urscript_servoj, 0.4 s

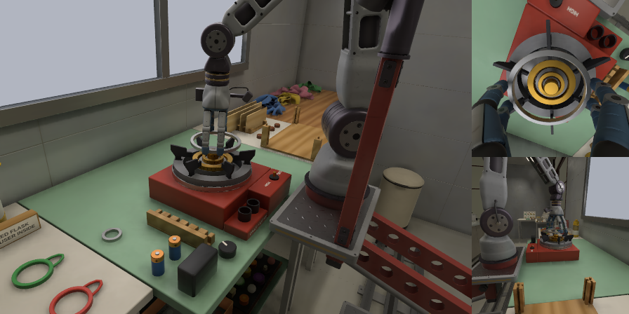R joints -26 1 134 -1 45 -93, 609 149 170, 0 -1 -100, -50 87 -2, 126, tips 19 -74 146, 18 70 147, -18 69 147, -18 -72 146. Torso joints 356. Base. Camera 182 788 486, 44 -79 -43, -85 -52 6
servoj([-0.4596, 0.0215, 2.3357, -0.0214, 0.7872, -1.6163])
rq_move(0)
set_thumb([0.019, -0.074, 0.146])
set_index([0.018, 0.070, 0.147])
set_middle([-0.018, 0.069, 0.147])
set_ring([-0.018, -0.072, 0.146])
set_torso([0.356])
set_base([0.000, 0.000, 0.0000])

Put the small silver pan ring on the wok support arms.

servoj([-0.4617, 0.0326, 2.3375, -0.0121, 0.7715, -1.6211])
rq_move(26)
set_thumb([0.018, -0.065, 0.149])
set_index([0.018, 0.050, 0.152])
set_middle([-0.018, 0.052, 0.151])
set_ring([-0.018, -0.050, 0.152])
set_base([0.000, 0.000, 0.0001])
